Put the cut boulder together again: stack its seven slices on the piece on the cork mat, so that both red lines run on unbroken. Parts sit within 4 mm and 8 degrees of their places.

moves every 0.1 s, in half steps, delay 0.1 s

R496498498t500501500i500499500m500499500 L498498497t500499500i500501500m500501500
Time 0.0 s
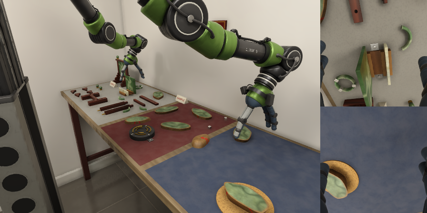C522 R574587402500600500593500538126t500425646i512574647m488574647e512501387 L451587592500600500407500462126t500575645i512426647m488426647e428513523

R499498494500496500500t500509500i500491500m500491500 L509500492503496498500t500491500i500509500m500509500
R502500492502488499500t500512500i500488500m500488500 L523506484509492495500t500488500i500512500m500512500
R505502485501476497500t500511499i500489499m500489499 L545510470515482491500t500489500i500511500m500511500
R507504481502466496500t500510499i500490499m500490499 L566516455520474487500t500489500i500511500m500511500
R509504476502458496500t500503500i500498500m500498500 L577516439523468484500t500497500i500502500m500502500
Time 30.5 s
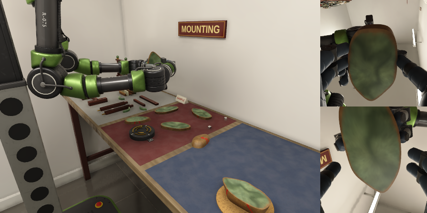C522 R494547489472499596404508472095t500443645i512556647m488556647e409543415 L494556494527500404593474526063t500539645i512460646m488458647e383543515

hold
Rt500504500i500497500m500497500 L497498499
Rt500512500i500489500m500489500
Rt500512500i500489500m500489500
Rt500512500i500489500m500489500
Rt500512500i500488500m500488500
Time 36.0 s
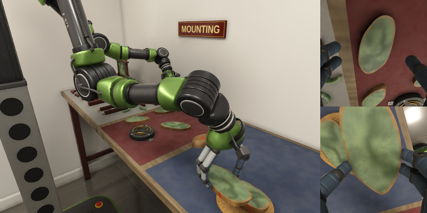C522 R536593355501600498404500472064t500461645i512543647m488542647e449542404 L509602531498599488552491415092t500555645i512446647m488446647e421525527

L501508506510506496500
hold
hold
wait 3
R496494500
R497492502 L494496501
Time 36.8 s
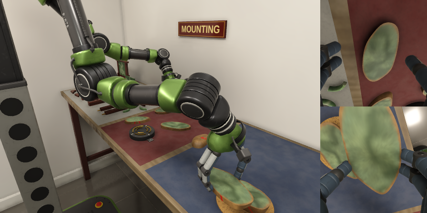C522 R536594354502600496404501472064t500461645i512543647m488542647e450542404 L509604533500600494548495413092t500555645i512446647m488446647e421525526

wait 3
R497496499
hold
R500496500
R511500510498496501500
R528504518498492501500
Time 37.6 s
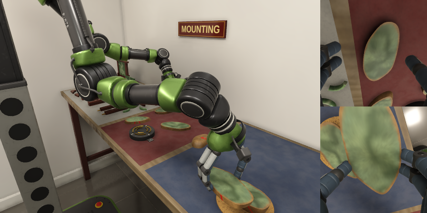C522 R536593354502600496404501472064t500461645i512543647m488542647e450542404 L509604533500600494549495413092t500555645i512446647m488446647e421525526

R547512530500486500500
R560518536500480500500
R558524537500476500500
R550528533500474500500
R533528524500476500500
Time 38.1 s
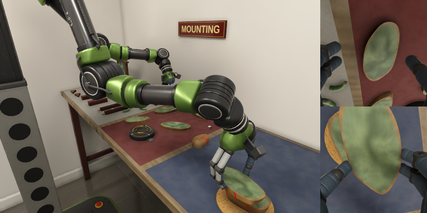C522 R546597360501600496408500461064t500461645i512543647m488542647e456540403 L509604533500600494549495413092t500555645i512446647m488446647e421525526

R521524515502478499500
R510526508
R505526504499492498500
R499524503
R499516503
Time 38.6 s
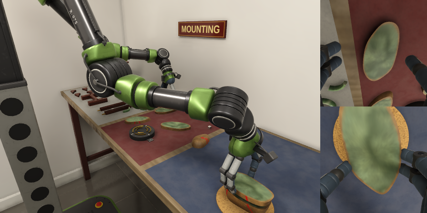C522 R551604363501600497414500449064t500461645i512543647m488542647e461538401 L509604533500600494549495413092t500555645i512446647m488446647e421525526

R498508501 L498498501
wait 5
R496500500
R496500500500500500500
hold
hold
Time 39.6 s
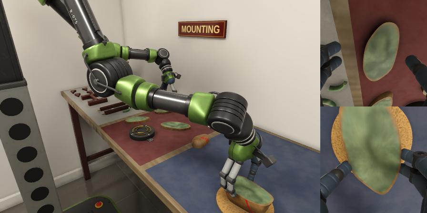C522 R551606364502600497414500449064t500461645i512543647m488542647e462538400 L509604533500600494549495413092t500555645i512446647m488446647e421525526

Rt500512498i500489499m500490499
Rt500501500i500500501m500500501
Rt500499500i500502500m500502500
Rt500498500i500503500m500503500
Rt500497500i500503500m500503500
Rt500490500i500507500m500507500
Rt500486500i500510500m500510500
Rt500490500i500506499m500507499
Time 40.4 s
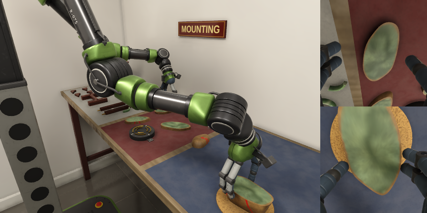C522 R551607363502600497414500449080t500452645i512550647m488548647e462538400 L509604533500600494549495413092t500555645i512446647m488446647e421525526

hold
R498498501
R498492501m500501500
R498480501
R501464506502500496500
R505450516505500492500
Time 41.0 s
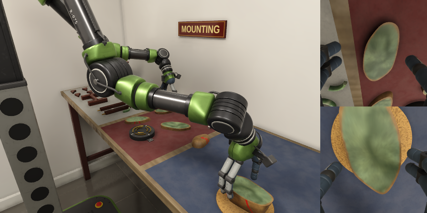C522 R551606364502600496414500449092t500445645i512554646m488554646e461538401 L509604533500600494549495413092t500555645i512446647m488446647e421525526

R510444536508502483500
R517448558514502473500
R523456575519502465500
R523460584521504461500
R523462587523506460500
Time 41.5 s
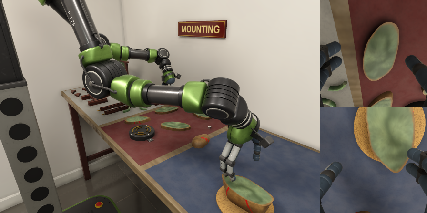C522 R555596372516599503415515450092t500445645i512554646m488554647e456541404 L509604533500600494549495413092t500555645i512446647m488446647e421525526

R519460589524506459500
R516458588526506458500
R514454588526508458500
R510452590526510458500
R507450592523512458500
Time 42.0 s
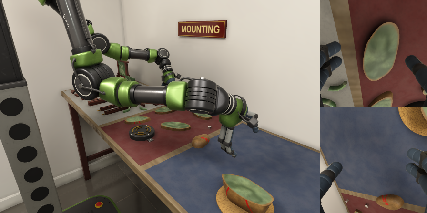C522 R561587391544588518422547459092t500445645i512554646m488554647e445544412 L509604533500600494549495413092t500555645i512446647m488446647e421525526

R501452598522514459500
R499454606520518460500
R493466615515520463500
R484480624504524467500
R477500620489524478500
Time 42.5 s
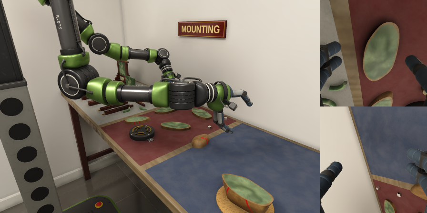C522 R563577413570568524437574476092t500445645i512554646m488554647e430545419 L509604533500600494549495413092t500555645i512446647m488446647e421525526

R473514606479522492500
R475522593475518501500
R479532592472514512500
R481544603470510523500
R486554612473506533500
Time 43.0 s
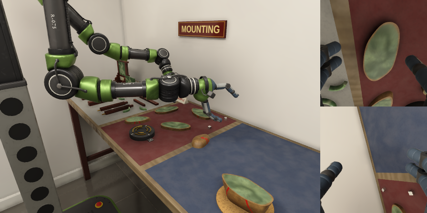C522 R559580436576564504438575476092t500445645i512554646m488554647e420545418 L509604533500600494549495413092t500555645i512446647m488446647e421525526

R491564620478502541500
R494568621486500546500
R497566619492498549500
R497560614498496550500
R496552613502494550500
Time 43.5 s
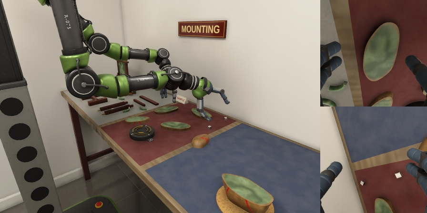C522 R557593459555583491420550468092t500445645i512554646m488554647e435545421 L509604533500600494549495413092t500555645i512446647m488446647e421525526

R492544610504494549500
R490536609506494548500
R487526606507494545500
R483518599505494544500
R483512583506494536500
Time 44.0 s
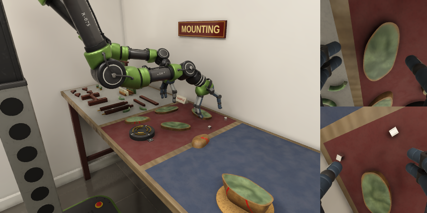C522 R556604483523597495408520466092t500445645i512554646m488554647e454541434 L509604533500600494549495413092t500555645i512446647m488446647e421525526

R484512562503496528500
R487508536503498517500
R492504517
hold
hold
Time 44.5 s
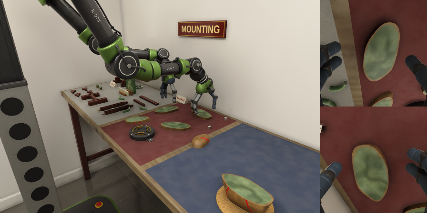C522 R553606496504600497407503463092t500445645i512554646m488554647e463536442 L509604533500600494549495413092t500555645i512446647m488446647e421525526

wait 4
R499498498
hold
R499498498
hold
hold
R497496514501498502500
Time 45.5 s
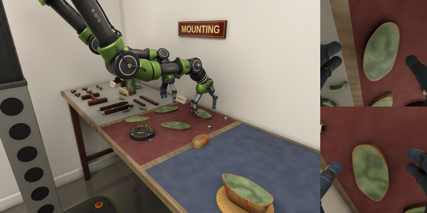C522 R553607496504600498407503463092t500445645i512554646m488554647e464536442 L509604533500600494549495413092t500555645i512446647m488446647e421525526

R494494529501496502500
R490498548500492504500
R489508558501488506500
R489526556501486506500
R492540540501486506500
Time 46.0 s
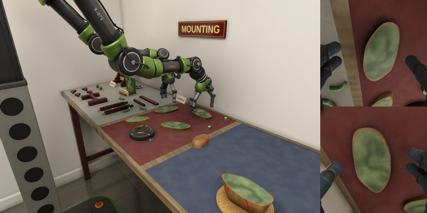C522 R552607504502600499409501459092t500445645i512554646m488554647e466534446 L509604533500600494549495413092t500555645i512446647m488446647e421525526

R493546523502490503500
R496542512
R497534502
R498522501
R497512499
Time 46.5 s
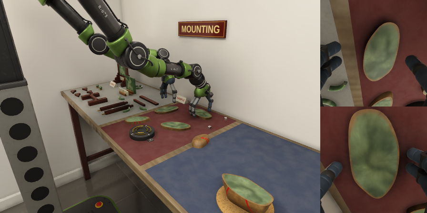C522 R551616508499600499411499454092t500445645i512554646m488554647e471530450 L509604533500600494549495413092t500555645i512446647m488446647e421525526

R497504499
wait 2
Rt500509500i500491500m500491500
Rt500513500i500487500m500488500
Rt500512500i500487500m500488500
Rt500512500i500487500m500488500
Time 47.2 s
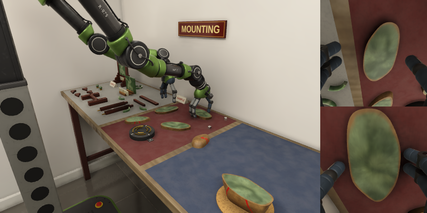C522 R551617508499600500411499454079t500452645i512547646m488548646e472530451 L509604533500600494549495413092t500555645i512446647m488446647e421525526

Rt500512500i500500501m500488500
Rt500501500i500499500m500497500
Rt500509499i500492499m500494499
Rt500517497i500484498m500487498
Rt500525495i500480498m500481498
Ri500481498m500482498
R497494499t500525495i500479497m500481497
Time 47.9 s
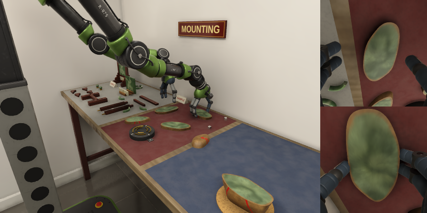C522 R551617508499600499411499454065t500459645i512542646m488541646e472530451 L509604533500600494549495413092t500555645i512446647m488446647e421525526

R499482498
R500464493501502497500
R504444484502504492500
R508442463504506484500
R514450438505510474500
R515460413506514464500
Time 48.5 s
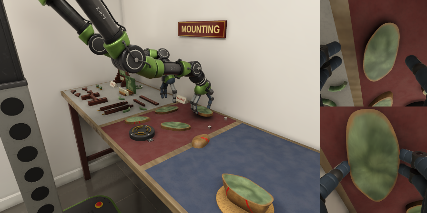C522 R552611506503600500411503455065t500459645i512541646m488541646e467533447 L509604533500600494549495413092t500555645i512446647m488446647e421525526

R514466400507516458500
R510466393508516455500
R503464390510514454500
R496458385509510453500
R488452381506508452500
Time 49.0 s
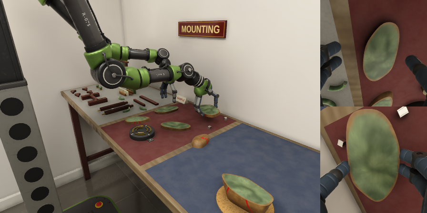C522 R556603486532595504411532466065t500459645i512541646m488541646e450542431 L509604533500600494549495413092t500555645i512446647m488446647e421525526

R483450377504506453500
R477450374503502456500
R476460384502500461500
R478472406499498472500
R482484429498496482500
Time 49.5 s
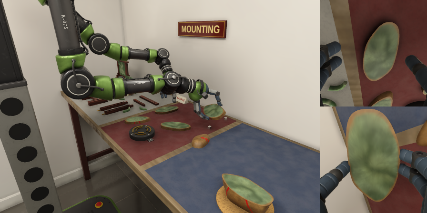C522 R554593460561579506426560471065t500459645i512542646m488541646e427545418 L509604533500600494549495413092t500555645i512446647m488446647e421525526

R487490440499496487500
R490490441499498487500
R492490437498496489500
R492494430498494492500e477496509 Le500498500
R494498424497492495500
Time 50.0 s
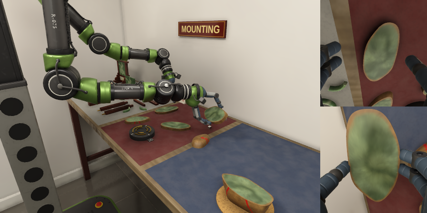C522 R551591446570571507434568469065t500459645i512542646m488541646e418544416 L509604533500600494549495413092t500555645i512446647m488446647e421524526

R494502417498492497500
R500498400496490500500
R506498384494488506500
R511496369491486512500
R512498362489486521500
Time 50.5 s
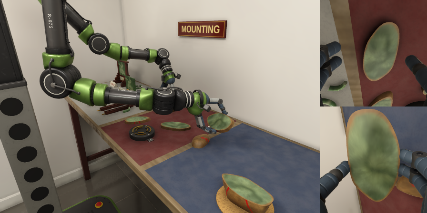C522 R552591427571570511438569463065t500459645i512542646m488541646e417544420 L509604533500600494549495413092t500555645i512446647m488446647e421525526

R508498359487488529500
R501500359487492536500
R492502360487494541500
R483502361488498545500
R476502365489502547500
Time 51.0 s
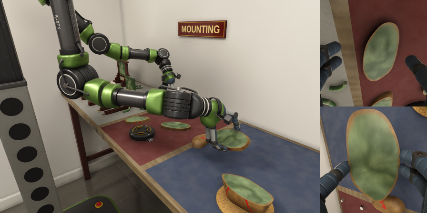C522 R553592397554583510429552452065t500459645i512542646m488541646e432545419 L509604533500600494549495413092t500555645i512446647m488446647e421525526

R469498369489506547500
R462494376491508547500
R458490381491510547500
R454484390492512545500
R456484401494514541500
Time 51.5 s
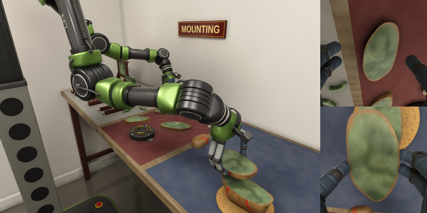C522 R546593369523597503415521453065t500459645i512542646m488541646e447543408 L509604533500600494549495413092t500555645i512446647m488446647e421525526

R461490421496512533500
R470500443497510523500
R481502469497506514500
hold
hold
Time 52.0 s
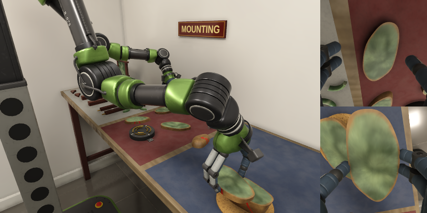C522 R538593353500600500408500460065t500459645i512542646m488541646e454540400 L509604533500600494549495413092t500555645i512446647m488446647e421525526

hold
hold
hold
R512498509500496500500
R528500516500492500500
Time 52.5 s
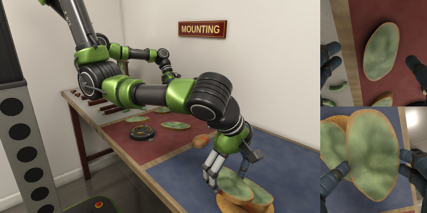C522 R538593352499600499408499460065t500459645i512542646m488541646e454540400 L509604533500600494549495413092t500555645i512446647m488446647e421525526

R549504526500486500500
R562508532500480500500
R559514532500476500500
R551518525500474500500
R534522517499476498500
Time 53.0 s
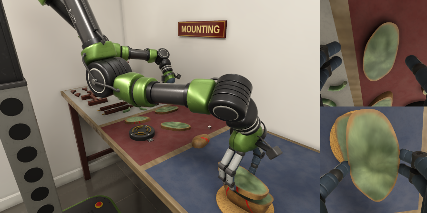C522 R550596358498600499415498447065t500459645i512541646m488541646e464536397 L509604533500600494549495413092t500555645i512446647m488446647e421525526

R519522512499480498500
R510524508
R505524504 L496498500
R501522502
R498516501500498500500
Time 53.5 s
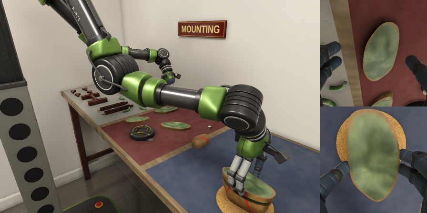C522 R554602360499600498420498440065t500459645i512541646m488541646e467535396 L509604533500600494549495413092t500555645i512446647m488446647e421525526

hold
R498500501
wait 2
R496500500t500518497i500484498m500485498
Rt500506500i500495500m500495500
Rt500499500i500501500m500501500
Rt500498500i500502500m500502500
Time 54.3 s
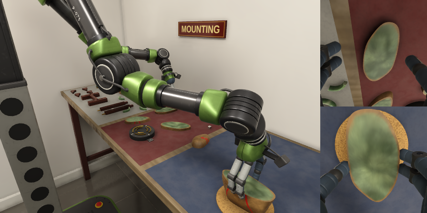C522 R554603360499600498421498439067t500458645i512543647m488542646e468534396 L509604533500600494549495413092t500555645i512446647m488446647e421525526

Rt500497500i500503500m500503500
Rt500497500i500504500m500504500
Rt500487500i500511500m500511500
Rt500489500i500509500
Rt500493500
hold
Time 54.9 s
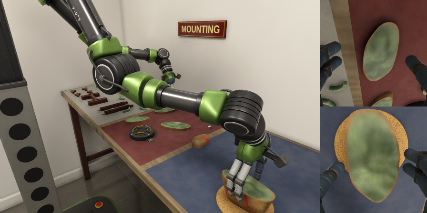C522 R554604360499600498421498439088t500447645i512552647m488552647e467534396 L509604533500600494549495413092t500555645i512446647m488446647e421525526

R498496501
R498486501
R498472504
R496454512
R492444526502496499500
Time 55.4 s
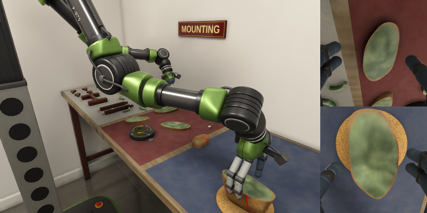C522 R554601360499600498421498439091t500445645i512554647m488554646e467535396 L509604533500600494549495413092t500555645i512446647m488446647e421525526

R483452557502492499500
R475470590500486500500
R468490616500482500500
R463502628500480500500
R462508633502480499500
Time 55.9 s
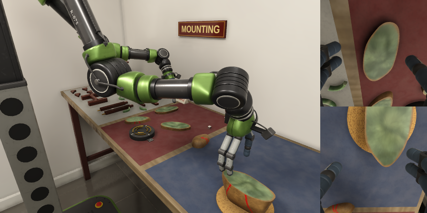C522 R550594376499600498426498433091t500445645i512554647m488554646e461539403 L509604533500600494549495413092t500555645i512446647m488446647e421525526

R462510633502480499500
R461510632502480499500
R461510632502478499500
R459510633502478499500
R460512634503478501500
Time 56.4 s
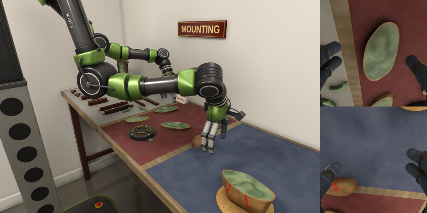C522 R542597407500600498438499421091t500445645i512554647m488554646e446544415 L509604533500600494549495413092t500555645i512446647m488446647e421525526

R460512634503480501500
R459512633502480499500
R461510632502480499500
R461510632502478499500
R461510632502478499500
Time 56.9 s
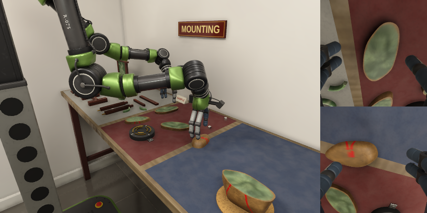C522 R535600433501600499450499414091t500445645i512554647m488554646e439545419 L509604533500600494549495413092t500555645i512446647m488446647e421525526

R459512633502478499500
R461512627502480499500
R461514617503482501500
R466516594503486501500
R473518568503490501500
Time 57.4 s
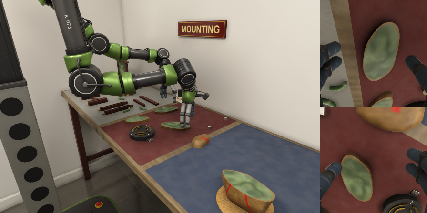C522 R527603460501600499463499407091t500445645i512554647m488554646e436545421 L509604533500600494549495413092t500555645i512446647m488446647e421525526

R483514538502494499500
hold
hold
hold
hold
R486498508
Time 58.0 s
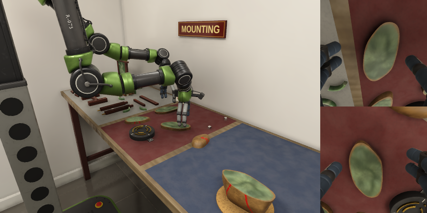C522 R525605467501600500467500406091t500445645i512554647m488554646e436545421 L509604533500600494549495413092t500555645i512446647m488446647e421525526

R475498520
R460506534498498501500
R452516541
R455532537
R464546529501500502500
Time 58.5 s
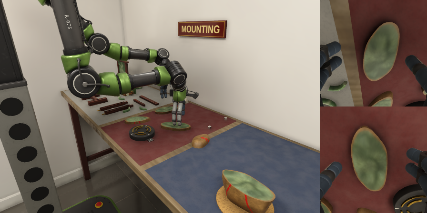C522 R518607473501600499467499405091t500445645i512554647m488554646e433545420 L509604533500600494549495413092t500555645i512446647m488446647e421525526

R477550516501500502500
R489546509
R495536503
R497526502
R497514499
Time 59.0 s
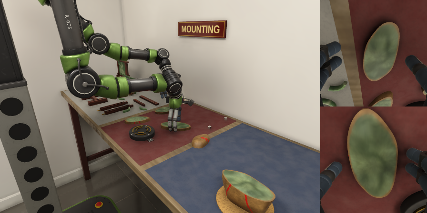C522 R515616475500600499467499405091t500445645i512554647m488554646e433545420 L509604533500600494549495413092t500555645i512446647m488446647e421525526

hold
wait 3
Rt500505500i500496500m500495500
Rt500513500i500488500m500488500
Rt500513500i500488500m500487500
Rt500513500i500488500m500488500
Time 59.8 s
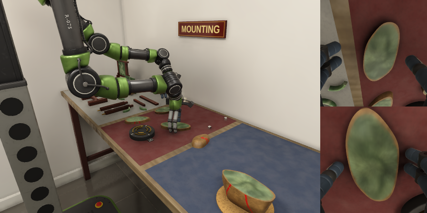C522 R515617475500600499467499405082t500450645i512550646m488549646e433545421 L509604533500600494549495413092t500555645i512446647m488446647e421525526

Rt500512500i500488500m500488500
Rt500504500i500488500m500493500
Rt500508500i500494500
Rt500518497i500489498m500488498
R498500501t500526494i500483497m500483497
R498490501m500482497
R500476500t500525495i500480497m500480497
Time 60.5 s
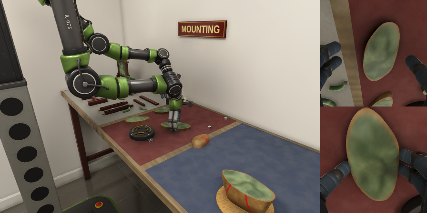C522 R515617475500600499467499405063t500460645i512541646m488540646e433545420 L509604533500600494549495413092t500555645i512446647m488446647e421525526

R503454498505502497500t500524495
R508438498510506494500
R516440492519514489500
R525452487524520485500
R531466481529526482500
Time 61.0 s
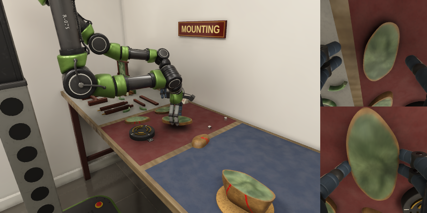C522 R517608475504600506463507407063t500460645i512541646m488540646e431545419 L509604533500600494549495413092t500555645i512446647m488446647e421525526

R535472476530530480500
R535476469529532478500
R537476465529534478500
R534478460526536477500
R534480456524538478500
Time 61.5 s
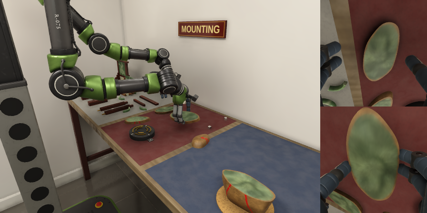C522 R526602469524594526445535424063t500460645i512541646m488540646e421545416 L509604533500600494549495413092t500555645i512446647m488446647e421525526

R532480452521538480500
R531480451522540482500
R530480449520542483500
R528482446518542484500
R524484443518542487500
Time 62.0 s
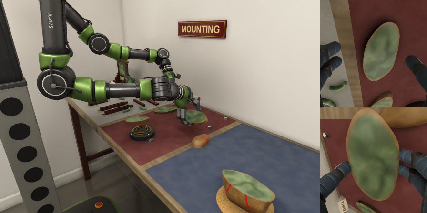C522 R533599459542586530433552447063t500461645i512541646m488540646e415544416 L509604533500600494549495413092t500555645i512446647m488446647e421525526

R521486443518544487500
R518488442517544490500
R516490441517546490500
R513492441516546492500
R511494442517546494500
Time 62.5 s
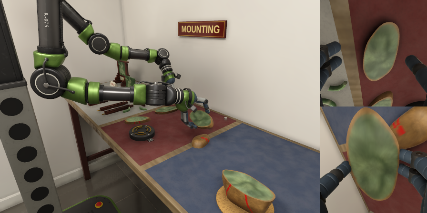C522 R539596447558578524425563478063t500461645i512541646m488540646e410543416 L509604533500600494549495413092t500555645i512446647m488446647e421525526

R511492444518546496500
R509494445517546497500
R508496448518546498500
R505498450517544501500
R507498454520544502500
